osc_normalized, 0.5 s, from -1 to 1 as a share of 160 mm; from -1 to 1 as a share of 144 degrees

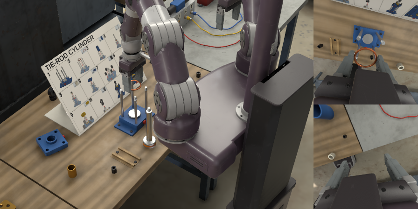R 399 -505 250, 0 0 -100, 0 -100 0, 94. L 438 -5 198, -1 1 -100, 15 -99 -1, 58. Base. Camera -552 904 1321, 51 -53 -67, -72 -69 0

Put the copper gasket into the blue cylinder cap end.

[-0.002, 0.002, 0.002, 0.000, 0.000, 0.000, -1.00, 0.023, -0.025, -0.025, 0.000, 0.000, 0.000, -0.18, 0.000, 0.000, 0.000]
